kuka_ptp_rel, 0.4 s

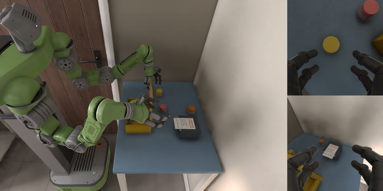R joints 18 3 88 65 81 -124 117, 601 -208 321, 80 37 -47, 42 -91 0, 70, tips 18 -43 147, 18 43 147, -18 43 147, -18 -43 147. L joints 12 14 68 45 80 -149 108, 618 235 75, 27 -25 -93, -64 -76 2, 69, tips 18 43 147, 18 -43 146, -18 -42 147, -18 42 147. Torso joints 541. Base. Camera 520 -649 852, 2 71 -70, 100 -1 2

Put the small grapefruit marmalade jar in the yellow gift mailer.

R: PTP_REL {A1 -0.04, A2 0.13, A3 -0.04, A4 0.00, A5 0.03, A6 -0.11, A7 0.12}
R: GRIP(69.9)
L: PTP_REL {A1 -1.51, A2 14.24, A3 -12.75, A4 -5.95, A5 2.56, A6 5.40, A7 -16.37}
L: GRIP(69.7)
